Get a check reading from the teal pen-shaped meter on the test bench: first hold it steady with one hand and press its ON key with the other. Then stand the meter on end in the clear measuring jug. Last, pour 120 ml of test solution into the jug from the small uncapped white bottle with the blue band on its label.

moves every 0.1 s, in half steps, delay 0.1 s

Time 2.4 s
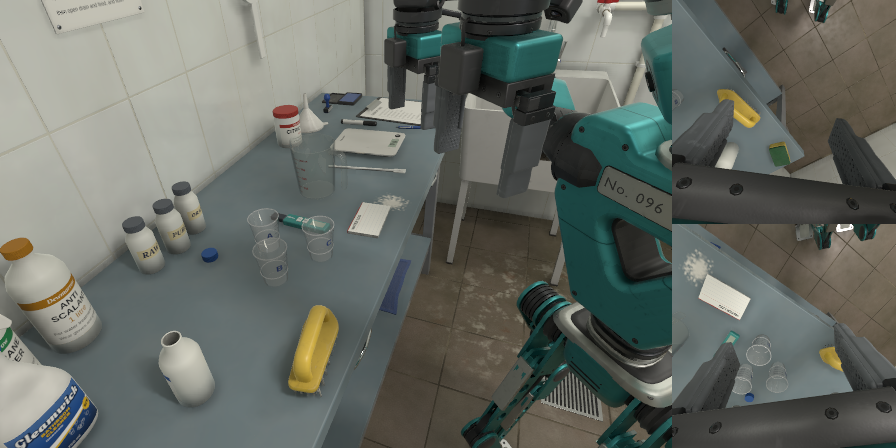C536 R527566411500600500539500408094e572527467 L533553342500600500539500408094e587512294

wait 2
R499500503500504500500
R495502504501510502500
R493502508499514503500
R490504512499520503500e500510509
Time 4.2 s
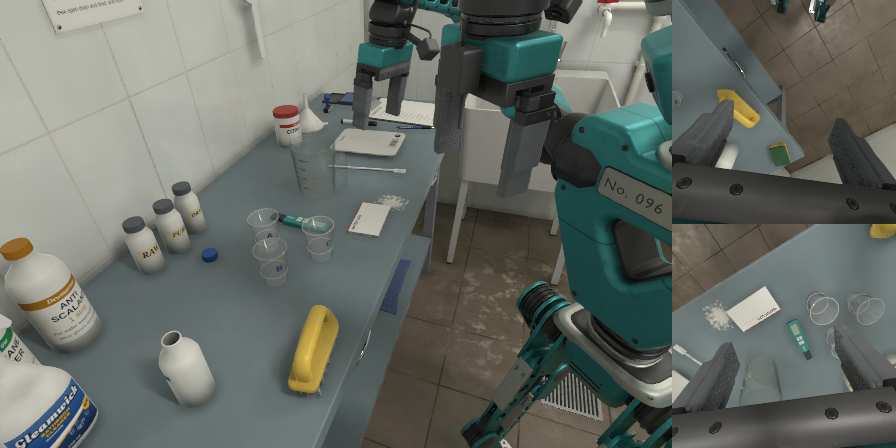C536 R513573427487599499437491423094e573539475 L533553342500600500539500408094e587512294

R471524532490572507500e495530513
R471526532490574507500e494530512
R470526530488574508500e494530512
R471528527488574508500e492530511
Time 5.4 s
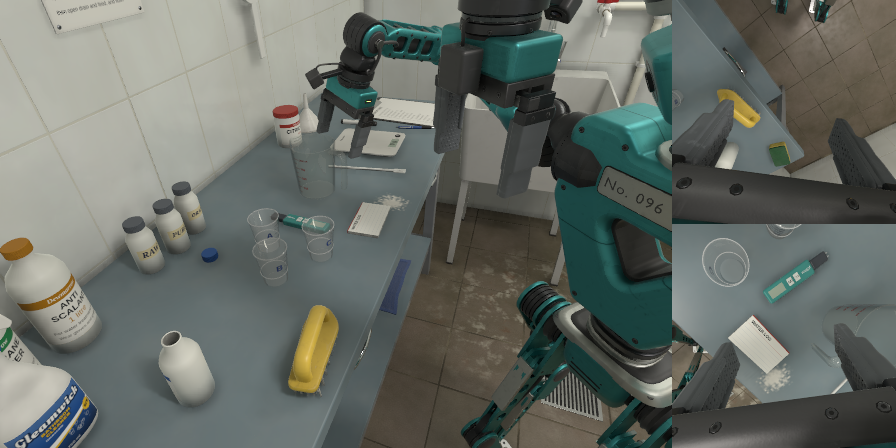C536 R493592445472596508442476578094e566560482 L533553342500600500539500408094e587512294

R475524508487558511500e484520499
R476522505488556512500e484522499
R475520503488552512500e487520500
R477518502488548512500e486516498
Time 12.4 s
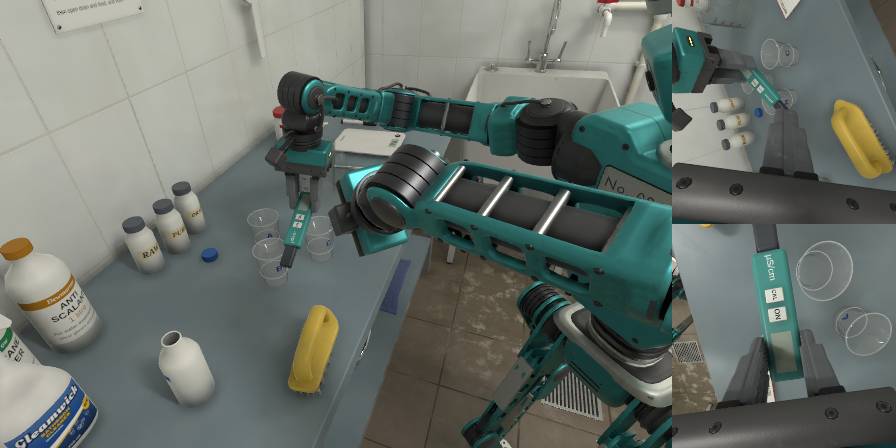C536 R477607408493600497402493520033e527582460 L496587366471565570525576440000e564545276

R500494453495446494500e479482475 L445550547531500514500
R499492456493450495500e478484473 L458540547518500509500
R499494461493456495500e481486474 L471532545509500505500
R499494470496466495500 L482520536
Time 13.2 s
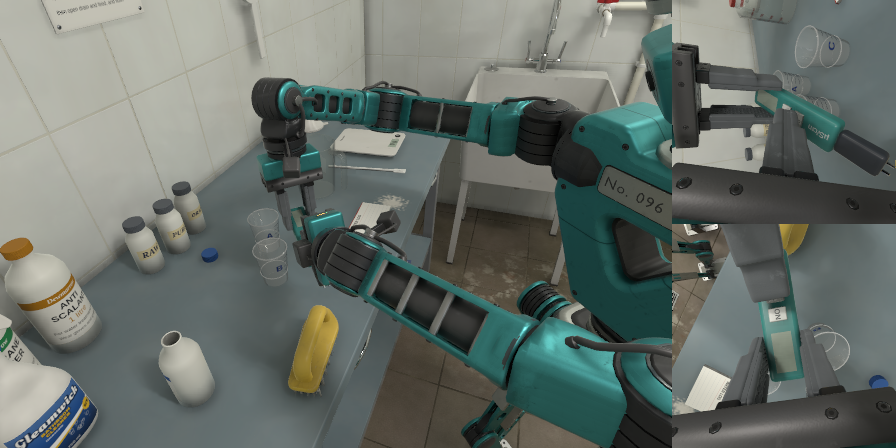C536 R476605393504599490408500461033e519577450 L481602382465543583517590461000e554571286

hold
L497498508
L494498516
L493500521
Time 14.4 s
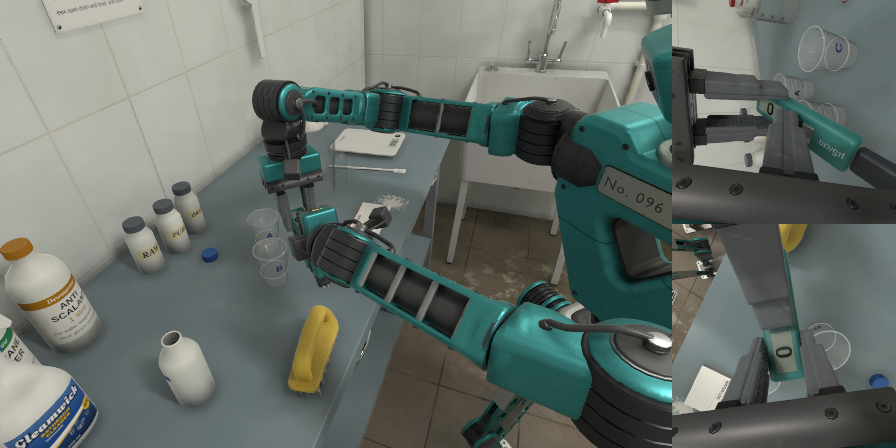C536 R476606394504600491408500462033e519577450 L479604387465542584516591461000e552574292

L505486487
L513484472
L518484460
L515490462
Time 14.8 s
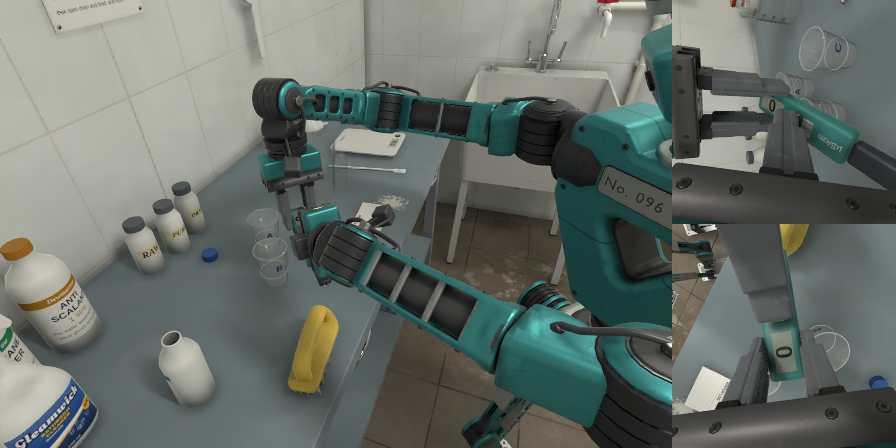C536 R476605393504599490408500461033e519577450 L480601384465543583517590461000e553572288

L511496472
L506498486
hold
hold
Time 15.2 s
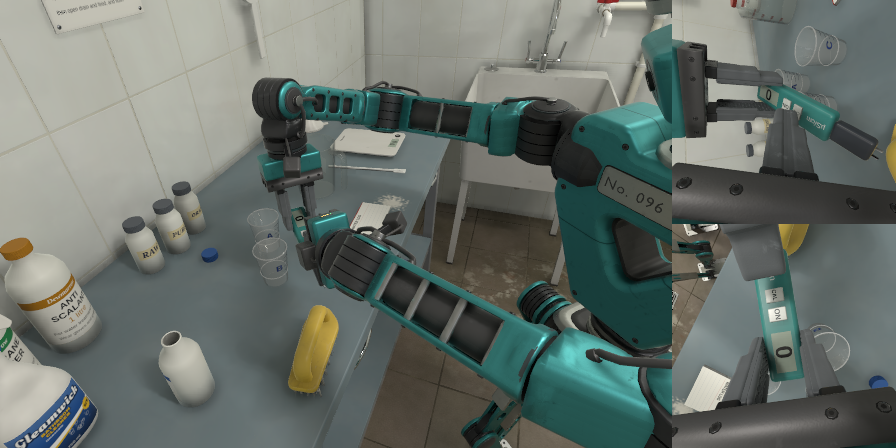C536 R476605393504599490408500461033e519577450 L483600378465543583517590461000e555570281

L500500500
R501498502501498502500 L504500498
R499494512503494507500 L513498496504506498500e506500488
R497486526506490513500 L527496491507512497500e505512482
R495478545510484520500 L547492486509522496500e511532468
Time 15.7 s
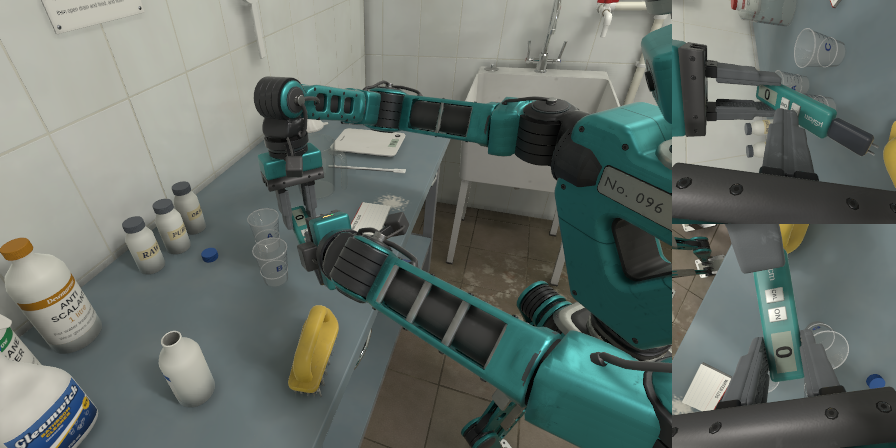C536 R476605394503600491408499460033e520577451 L483600377466542584516591461000e555570280

R492470562514478529500 L562490481512528492500e515540462
R492464571518474533500 L570490479515530490500
R492462575523474533500 L568488480514532491500
R490460576525474533500 L552490484511526495500
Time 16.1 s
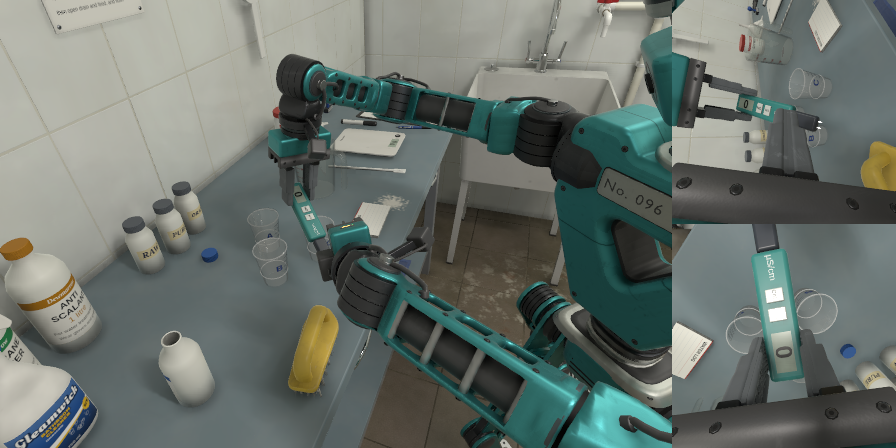C536 R475600405485599499416487447033e526575459 L495598374483537591515593466000e559578272

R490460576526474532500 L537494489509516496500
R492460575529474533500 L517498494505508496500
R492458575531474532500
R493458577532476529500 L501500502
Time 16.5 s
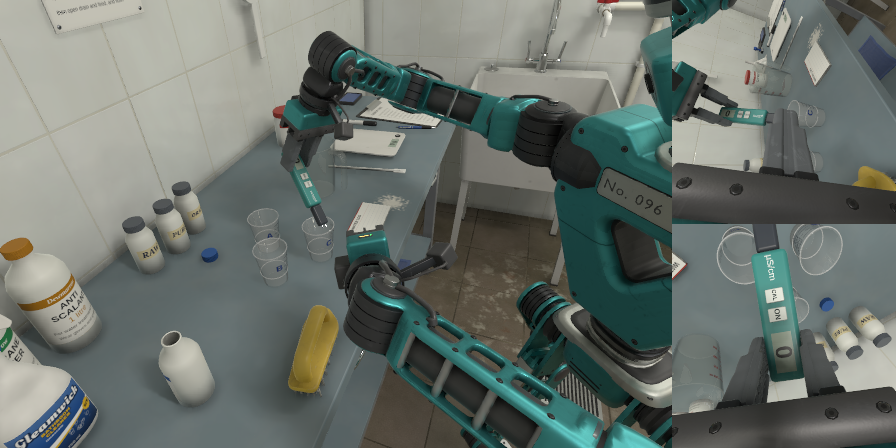C536 R473591422460591512433480428033e536574469 L505596370499530595514595471000e560582269

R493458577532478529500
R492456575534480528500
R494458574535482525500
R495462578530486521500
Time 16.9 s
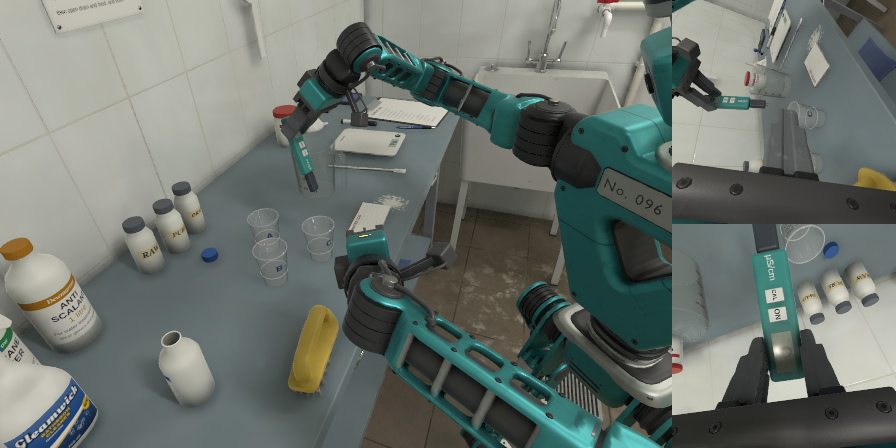C536 R471581439437574524452487413033e550573477 L505596370500530596514595471000e560583269

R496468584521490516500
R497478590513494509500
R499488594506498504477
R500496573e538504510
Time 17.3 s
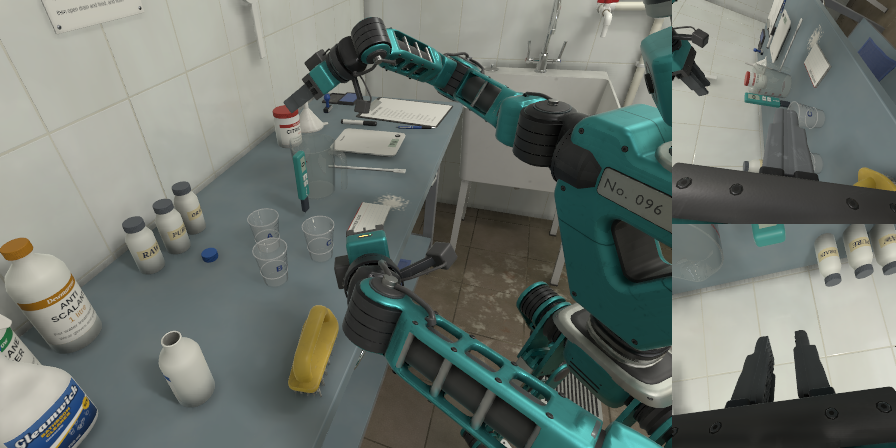C536 R470573460424558531462500407023e564573483 L505596370500530596514595471000e560582269

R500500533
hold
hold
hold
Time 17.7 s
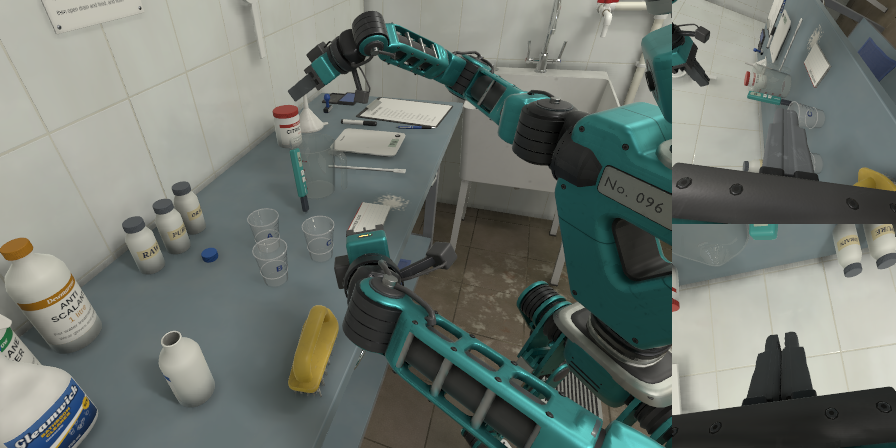C536 R470572469424557531462500407001e570574484 L505596370500530596514595471000e560582269

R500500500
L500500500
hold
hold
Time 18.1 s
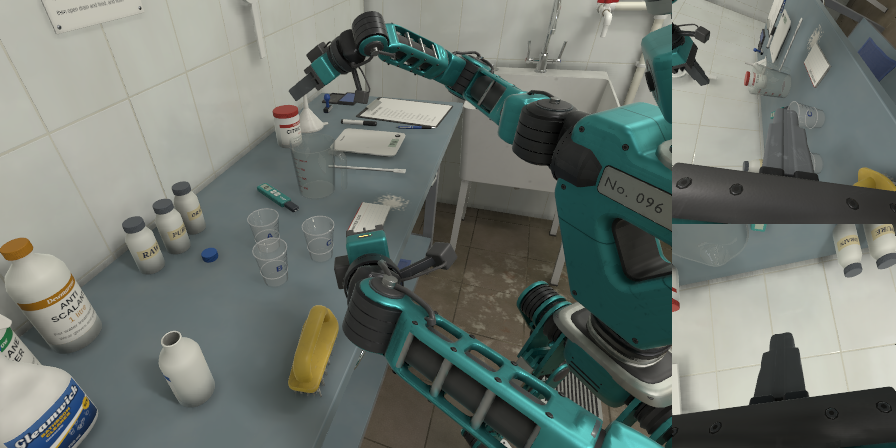C536 R470572469424557531462500407000e570574484 L505596370500530596514595471000e560582269

hold
R489510505496502495540
R476524514491506491540
R459540522488512484540
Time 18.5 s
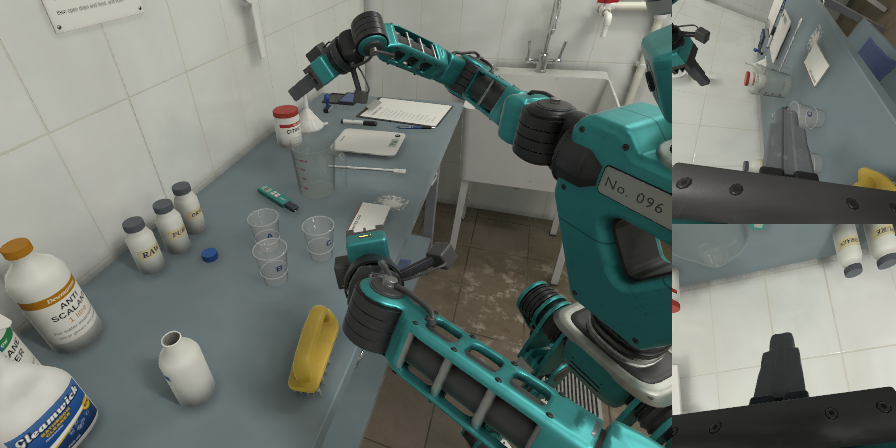C536 R470573470425559531462499408000e569574484 L505596370500530596514595471000e560582269

R446552526482516477540
R441562529481518474540
R441570531480520472540
R445576529480520472535
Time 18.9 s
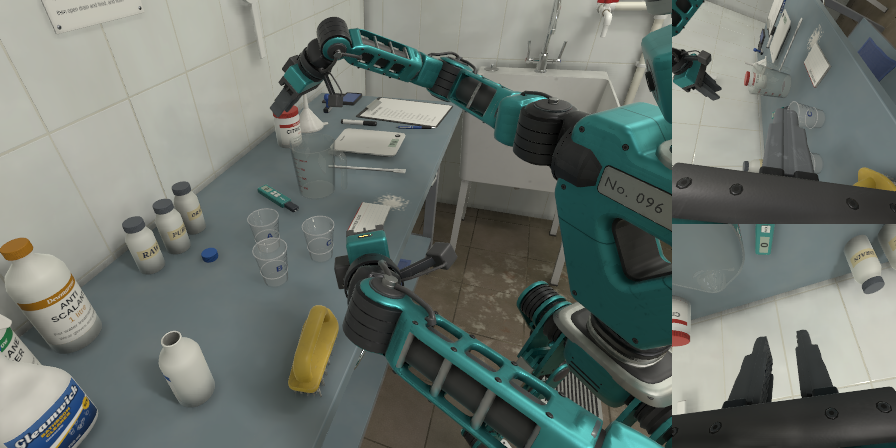C536 R459584476439574530451495413031e556573480 L505596370500530595514595471000e560582269

R449580527482522473500
R452578525485522474500
R456578524485522474500
R466580517489520477500
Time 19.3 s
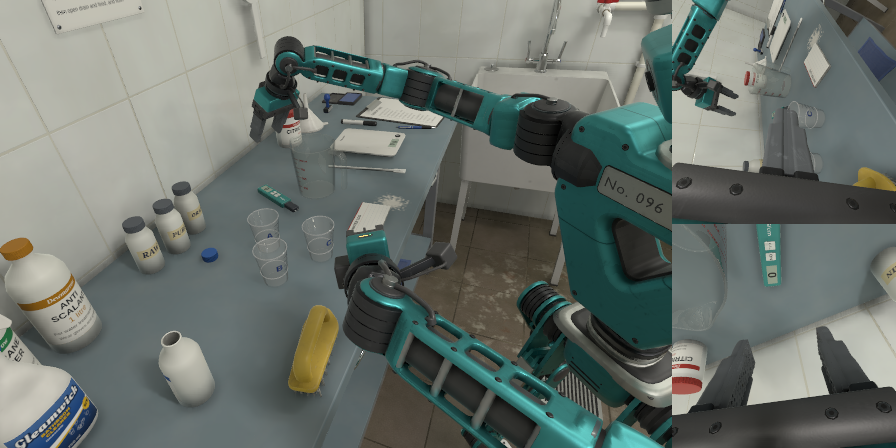C536 R448599481459587527438495422062e538575471 L505596370500530595514595471000e560582269

R476580510491516482500
R490580503495510489500
R502580495497506495500
R510576488
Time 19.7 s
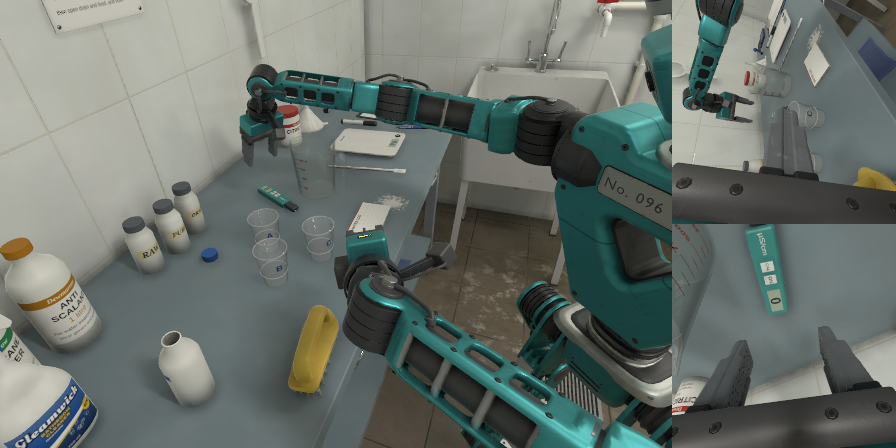C536 R442620484478595523427499431066e526577459 L505596370500530595514595471000e560582269

R512568488
R511552490500500500500
R507536492
R505518496
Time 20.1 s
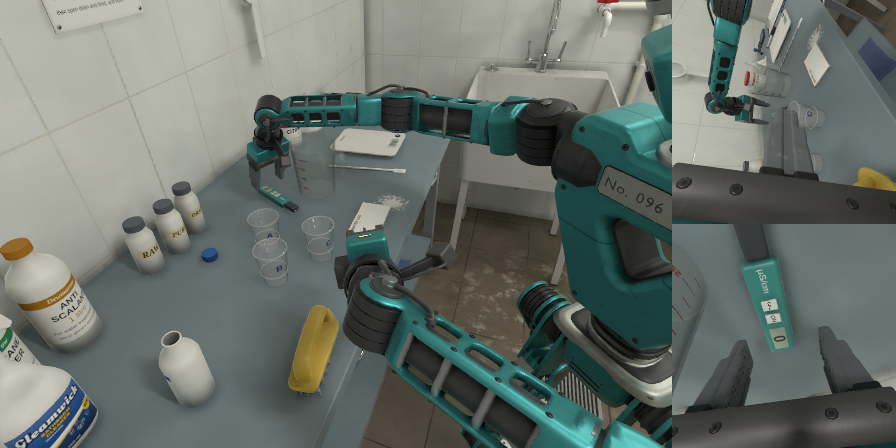C536 R444633482479595523426500432066e529582462 L505596370500530595514595471000e560582269

R501506497
hold
hold
R500504500
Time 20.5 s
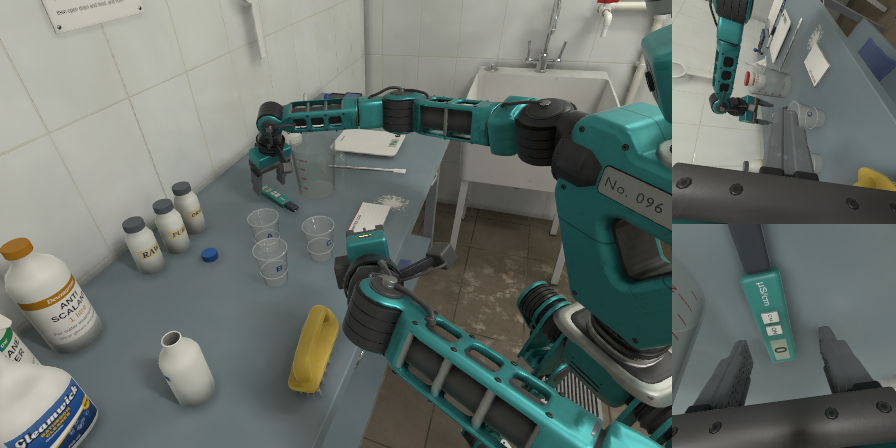C536 R444637481479595523426500432066e529583462 L505596370500530596514595471000e560582269

R500510500
R499518498
R499524498
R502526499
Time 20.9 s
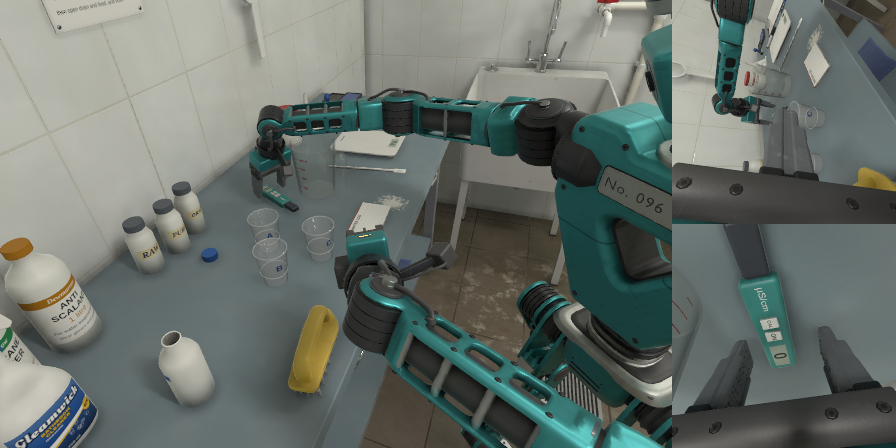C536 R444640481479595523426500432066e529584462 L505596370500530596514595471000e560582269

R502526499
R499520498
R499514498500500500460
R500506500500500500460
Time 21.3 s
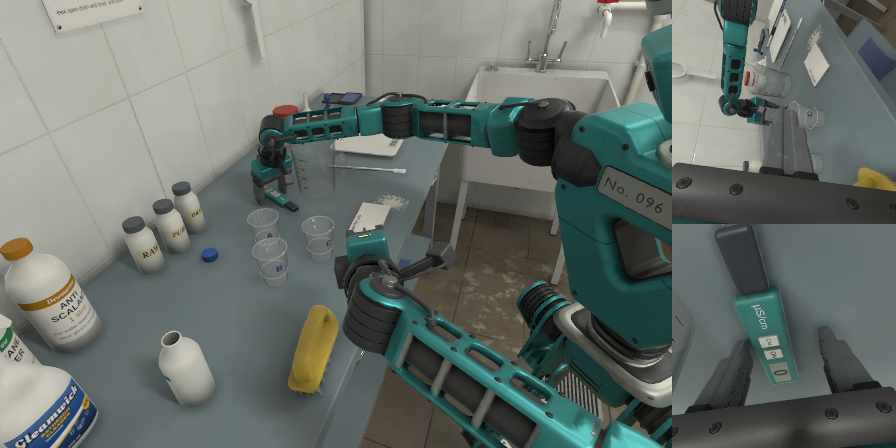C536 R444645480479595523426500432066e529586462 L505596370500530595514595471000e560582269

R501502502500500500460
R500500500500500500460
R500500500500500500460
R500500500500500500460
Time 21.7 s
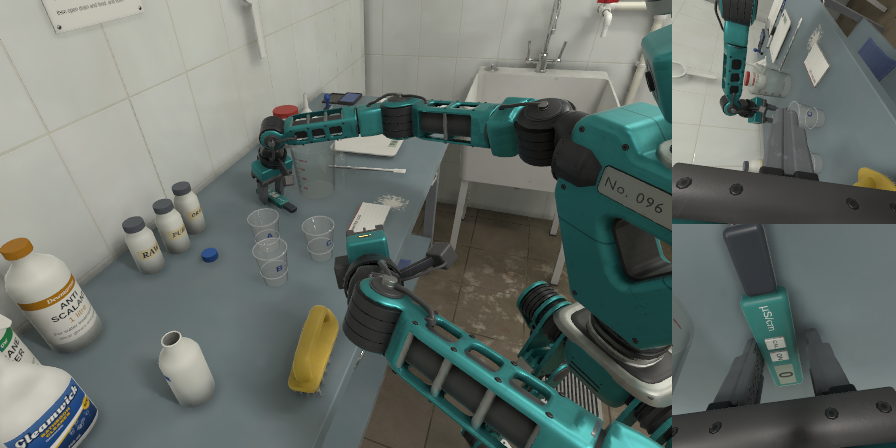C536 R444646480479595523426500432038e529586461 L505596370500530596514595471000e560582269

R500500500500500500466
hold
R500498500
R499492498
R500482496
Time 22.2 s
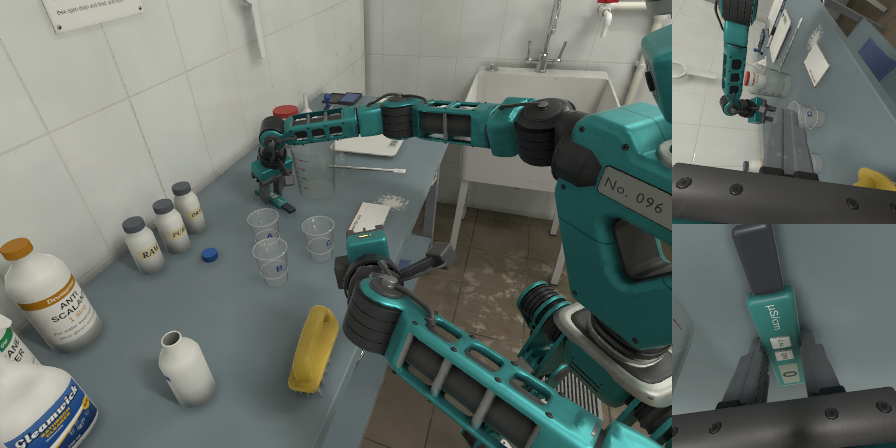C536 R444646480479595523426500432033e529586461 L505596370500530596514595471000e560582269

R507476483
R516472470
R529476455500496500500
R544486443499492498500
